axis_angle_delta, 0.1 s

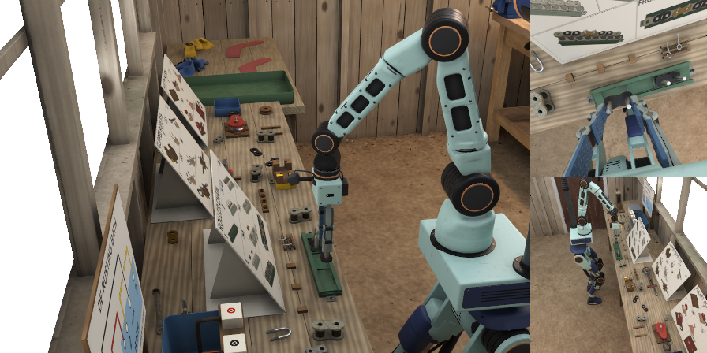R 339 -116 128, 1 -1 -100, -2 -100 1, 48. Base. Camera 602 1206 1007, -8 -88 -46, -99 10 -3

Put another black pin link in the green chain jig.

position: -0.1 1.0 -2.7; rotation: 0.55 0.07 0.83 1.2; gripper: 4.0
